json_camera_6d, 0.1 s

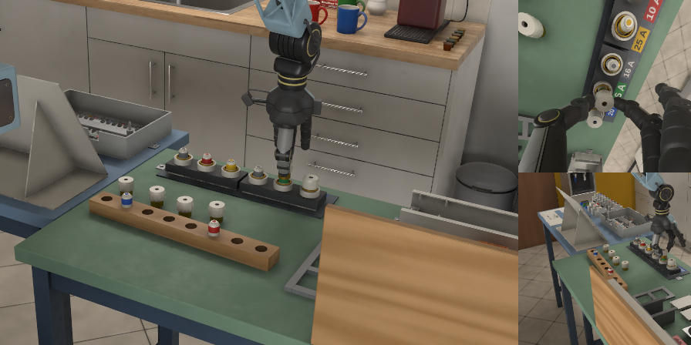R 59 -26 1584, -5 87 49, 18 -48 86, 27, tips 0 -27 176, 30 94 177, 0 23 178, -30 98 175. Camera 742, 5 -90 -43
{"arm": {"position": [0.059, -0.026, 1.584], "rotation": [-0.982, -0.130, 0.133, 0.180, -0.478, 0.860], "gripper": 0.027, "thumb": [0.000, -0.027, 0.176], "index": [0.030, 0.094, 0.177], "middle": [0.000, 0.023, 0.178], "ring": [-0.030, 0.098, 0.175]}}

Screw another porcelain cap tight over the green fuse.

{"arm": {"position": [0.058, -0.021, 1.586], "rotation": [-0.983, -0.130, 0.133, 0.180, -0.478, 0.859], "gripper": 0.013, "thumb": [0.000, -0.016, 0.172], "index": [0.030, 0.094, 0.177], "middle": [0.000, 0.006, 0.172], "ring": [-0.030, 0.098, 0.176]}}
